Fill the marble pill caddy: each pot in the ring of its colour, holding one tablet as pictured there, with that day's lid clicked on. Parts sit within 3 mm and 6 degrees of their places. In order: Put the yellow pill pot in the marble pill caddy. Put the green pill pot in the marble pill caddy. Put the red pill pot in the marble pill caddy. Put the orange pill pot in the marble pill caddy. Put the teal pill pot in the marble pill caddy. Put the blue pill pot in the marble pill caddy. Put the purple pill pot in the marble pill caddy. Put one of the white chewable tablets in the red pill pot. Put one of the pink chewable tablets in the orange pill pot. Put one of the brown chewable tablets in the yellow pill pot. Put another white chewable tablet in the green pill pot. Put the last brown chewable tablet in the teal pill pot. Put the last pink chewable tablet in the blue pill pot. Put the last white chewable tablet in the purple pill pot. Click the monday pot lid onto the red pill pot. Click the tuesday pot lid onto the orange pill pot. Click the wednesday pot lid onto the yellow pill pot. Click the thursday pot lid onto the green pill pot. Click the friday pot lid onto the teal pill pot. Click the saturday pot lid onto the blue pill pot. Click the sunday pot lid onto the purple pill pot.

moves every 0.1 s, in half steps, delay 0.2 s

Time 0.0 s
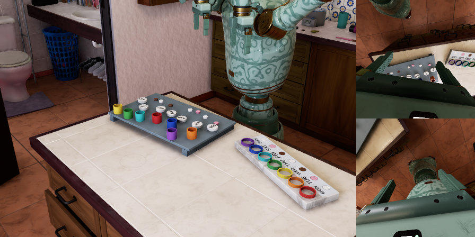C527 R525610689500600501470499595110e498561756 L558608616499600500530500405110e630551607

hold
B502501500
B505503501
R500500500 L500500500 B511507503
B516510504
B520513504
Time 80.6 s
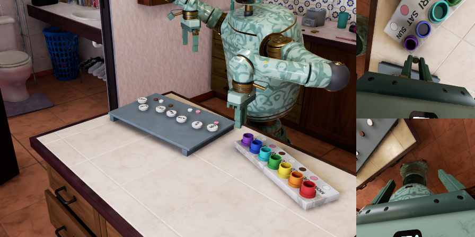C527 R513623673500600501466499594110e491573742 L552652537500600501440501420018e623608540

L552502405e523504508
L552504405e514502507
L552504405497500501500e507500503
L552506405e500504500
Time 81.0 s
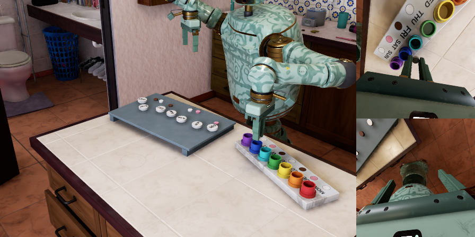C527 R513623673500600501466499594110e491573742 L563652516500600501440501420018e630607542

L550508404e491504496
L550508404e478506490
L548508408
L546510413
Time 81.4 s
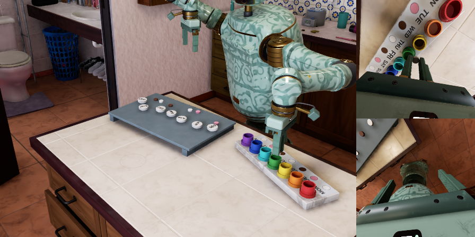C527 R513623673500600501466499594110e491573742 L575654496500600501440501420018e630608542

L540508421
L534510434
L523516451
L516522466
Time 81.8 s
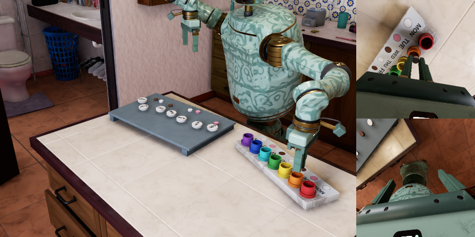C527 R513623673500600501466499594110e491573742 L585656478499600501440501420018e622609539

L507522481
L501518494
L498510499498500499500
hold
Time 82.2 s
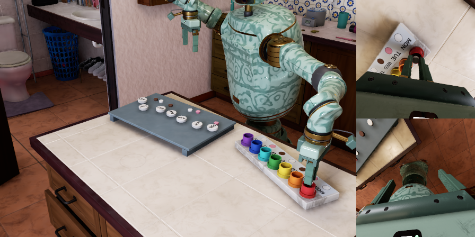C527 R513623673500600501466499594110e491573742 L590659471499600501440501420018e616610538

hold
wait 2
L499498502
hold
L499498502
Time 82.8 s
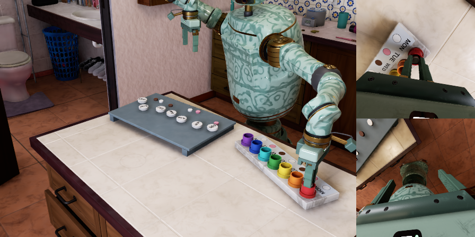C527 R513623673500600501466499594110e491573742 L589661470500600500440500420018e616611538

hold
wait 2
L500500500500500500506
hold
hold
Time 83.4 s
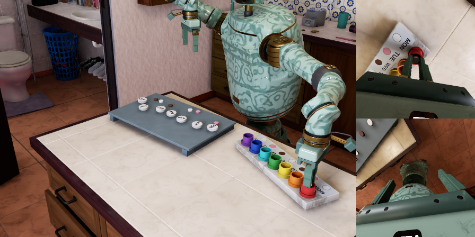C527 R513623673500600501466499594110e491573742 L589661470500600500440500420018e616610538

hold
hold
hold
hold
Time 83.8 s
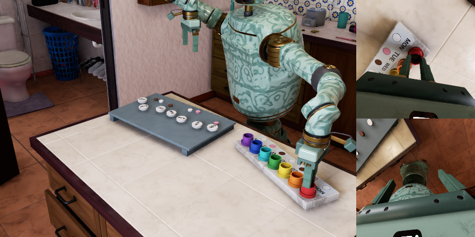C527 R513623673500600501466499594110e491573742 L589661470500600500440500420024e616611538

L498484508
L491472520
L475470548
L462476575500500500511
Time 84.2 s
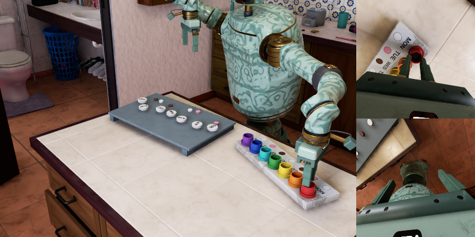C527 R513623673500600501466499594110e491573742 L589659471500600500440500420024e616610538

L454484593500504500500
L449490602502508501500
L448494604504512502500e533498514
L448494601504516502500e520500509
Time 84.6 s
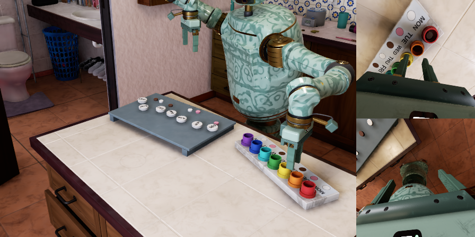C527 R513623673500600501466499594110e491573742 L580655487500600499439499421035e626608541

L448496601502518501500e511500505
L448498601503518499500e502498501
L448498601503518499500e491500496
L447502603502518501500e484504492
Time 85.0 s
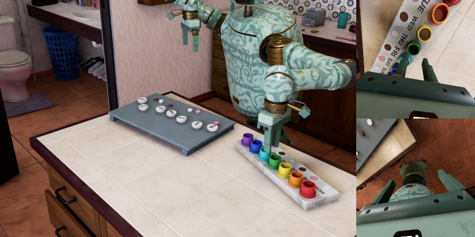C527 R513623673500600501466499594110e491573742 L569654508500600499430499428035e632608543

L448504601502518501500
L448504601502518501500
L448508601504518500500
L448510601504518500500
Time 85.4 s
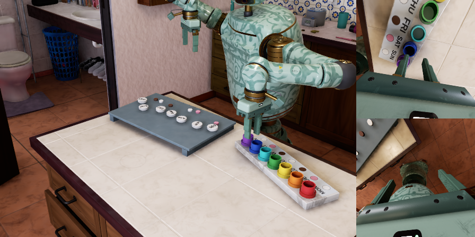C527 R513623673500600501466499594110e491573742 L557654529500600499421499438035e629608542

L448512601502518501500
L448512599502518501500
L450512596502518501500
L453512590502516501500e421510489
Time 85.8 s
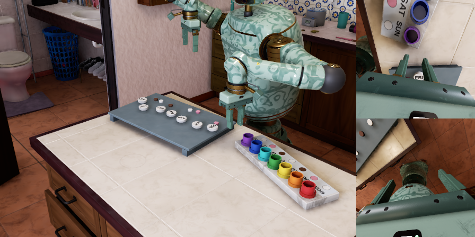C527 R513623673500600501466499594110e491573742 L546657550500600499414500449035e619610538

L460508576502514501500
L469506561502510501500
L480506542500506500500
L487504527
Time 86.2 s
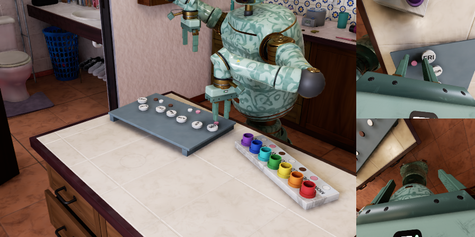C527 R513623673500600501466499594110e491572742 L536659568500600500409500459035e602612536

L494500513
hold
L502498501
hold
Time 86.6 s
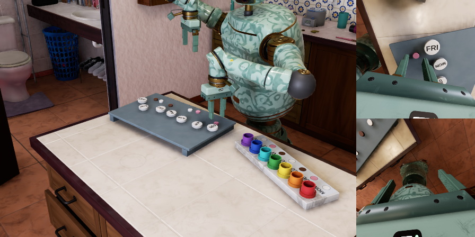C527 R513623673500600501466499594110e491573742 L534660572500600500408500460035e595614536

L500500500
L500508500
L500516500
L500524500
L500524500
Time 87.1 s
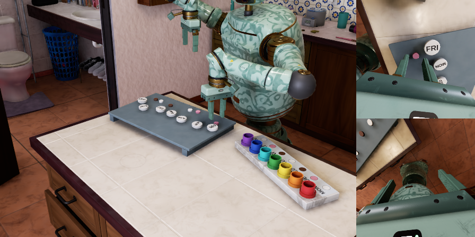C527 R513623673500600501466499594110e491573742 L534661572500600500408500460035e596614536

L502518501
L502512501
hold
hold
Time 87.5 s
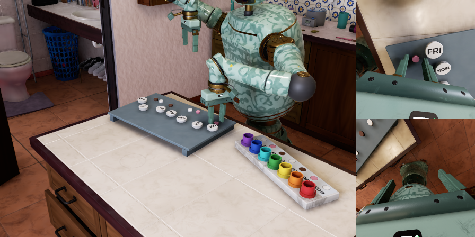C527 R513623673500600501466499594110e491573742 L534666572500600500408500460035e596616536

hold
L500500500502500501481
hold
L502498501500500500500
hold
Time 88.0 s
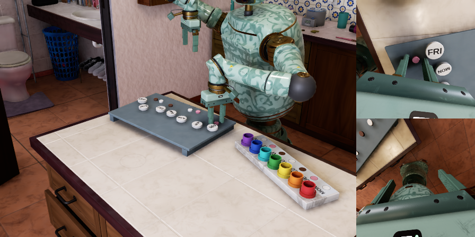C527 R513623673500600501466499594110e491573742 L534666572500600500408500460032e596616536

hold
L500500500
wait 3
L502482501
L504464497
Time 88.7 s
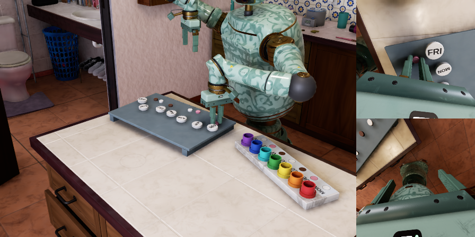C527 R513623673500600501466499594110e491573742 L534666572500600500408500460018e596616536

L514448476
L527442448
L542458425500496500500
L552478409498492499500
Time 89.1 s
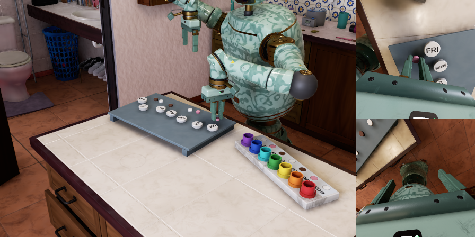C527 R513623673500600501466499594110e491573742 L535660570500600500408500460018e598613536

L555490402498488499500
L553490401500484500500
L553492401500482500500
L553496401498482499500
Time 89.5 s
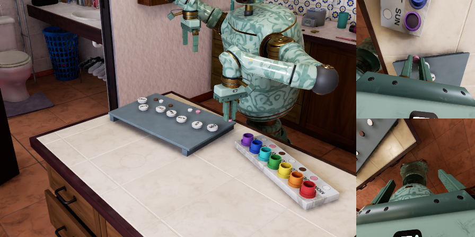C527 R513623673500600501466499594110e491573742 L545653552500600500410500456018e615610537

L554498400498482499500e546500515
L554498400498482499500
L553502401498482499500
L554504400498482499500
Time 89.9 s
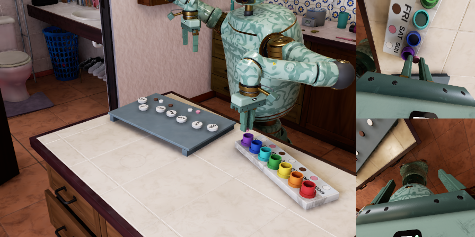C527 R513623673500600501466499594110e491573742 L557652531500600501417500444018e628608541

L554506400498482499500
L554508400498482499500
L553510403498482499500
L551510407498482499500
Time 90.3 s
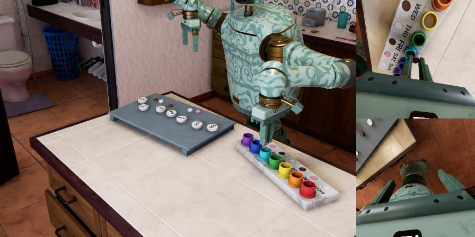C527 R513623673500600501466499594110e491573742 L569653510500600501425500434018e632607543

L544510417498484499500
L536512429496484498500
L527518444496486500500
L519524460497490501500
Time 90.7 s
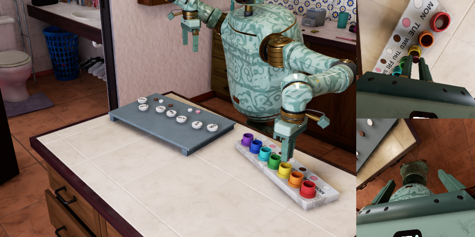C527 R513623673500600501466499594110e491573742 L580655491500600501434501425018e629608542

L509524480498494499500
L501518494
L500510500
hold
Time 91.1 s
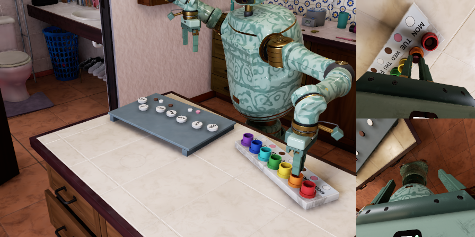C527 R513623673500600501466499594110e491573742 L584660482500600500440500420018e626609541

hold
hold
L500500500500500500506
hold
hold
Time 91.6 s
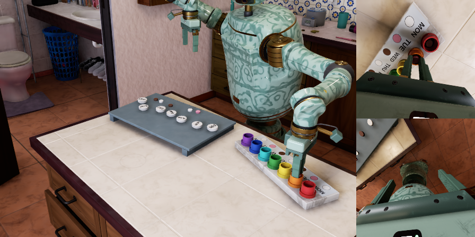C527 R513623673500600501466499594110e491573742 L584661482500600500440500420018e626609541

hold
hold
hold
L506492507
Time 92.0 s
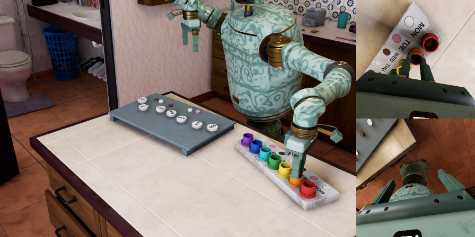C527 R513623673500600501466499594110e491573742 L584661482500600500440500420024e626609541

L511488514e518504504
L513498515
L509514513
L506522507
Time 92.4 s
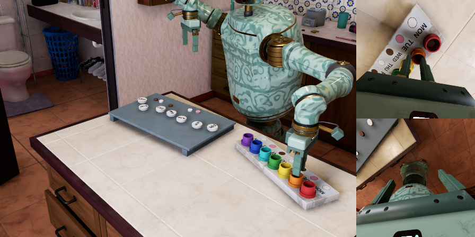C527 R513623673500600501466499594110e491573742 L586660483500600500440500420024e628609541

L503522504
L502518501
L500514500
L500510500
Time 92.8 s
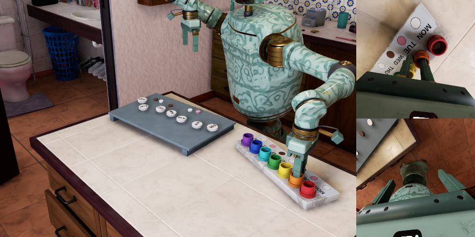C527 R513623673500600501466499594110e491573742 L587665485500600500440500420024e630609542

L499508502
L500504504
L502504505
L504502506
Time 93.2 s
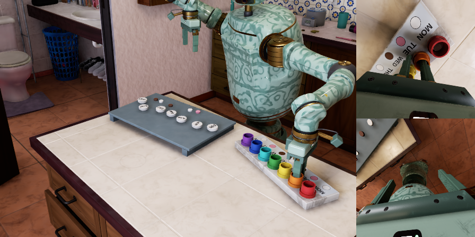C527 R513623673500600501466499594110e491573742 L587666485500600500440500420024e630609542

L505502509
hold
L501498503
L501496498
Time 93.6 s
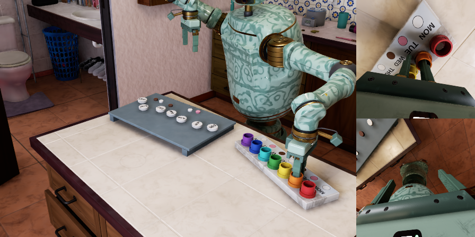C527 R513623673500600501466499594110e491573742 L587666486500600499440500420024e631609543

L500494496
L500480496
L498466499
L488458497
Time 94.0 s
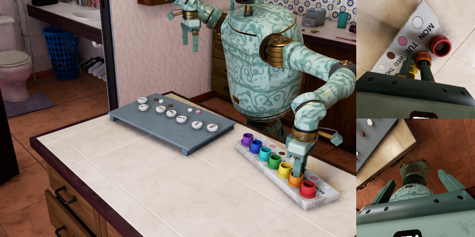C527 R513623673500600501466499594110e491573742 L587666485500600500440500420024e631609543

L478460494
L475472492
L477488493
L486496496
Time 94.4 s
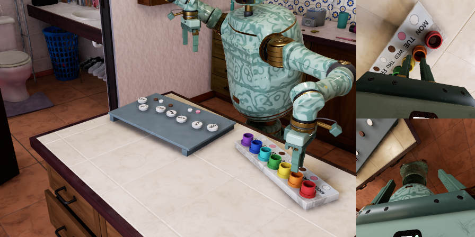C527 R513623673500600501466499594110e491573742 L585658485500600500440500420024e629609542

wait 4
L502500501
hold
hold
hold
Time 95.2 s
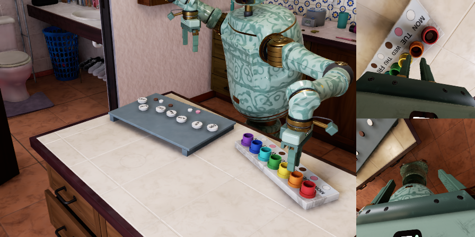C527 R513623673500600501466499594110e491573742 L581657484500600500440500420024e626609541

L514504504
L525512508
L531518510
L526522510
L514524507
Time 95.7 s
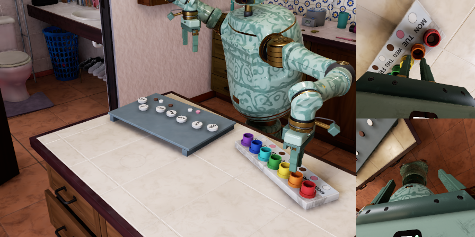C527 R513623673500600501466499594110e491573742 L584658484500600500440500420024e628609542

L505526503
L502524501
L502520501
L500512500
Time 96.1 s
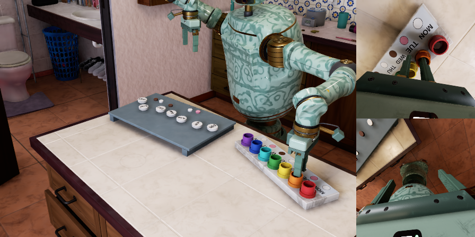C527 R513623673500600501466499594110e491573742 L587663486500600500440500420024e631608543

L500508500
L497504501
L496504500
L494504499
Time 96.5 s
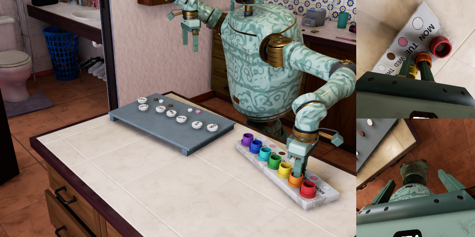C527 R513623673500600501466499594110e491573742 L587666485500600500440500420024e631609543

L494504499
L496502498
L498500499
L502498501
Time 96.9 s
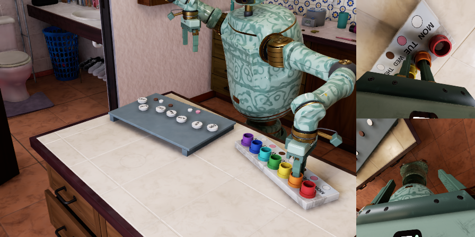C527 R513623674500600501466499594110e491573742 L586666485500600500440500420024e631609543

L505494503
L505480503
L500466500
L490458498
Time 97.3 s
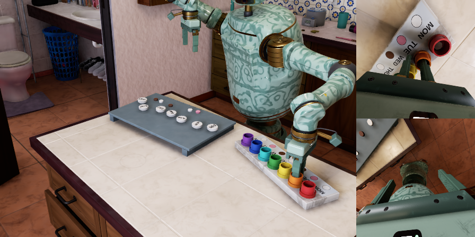C527 R513623673500600501466499594110e491573742 L586666485500600500440500420024e631609543

L480460495
L477472493
L478486494
L488496497
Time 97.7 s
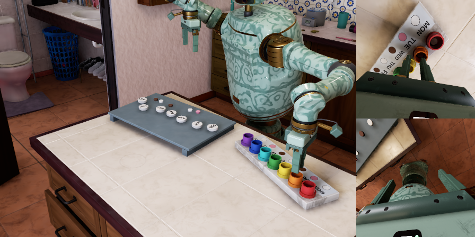C527 R513623673500600501466499594110e491573742 L585659485500600500440500420024e629608542

L496500500
hold
hold
L490498515500500500511
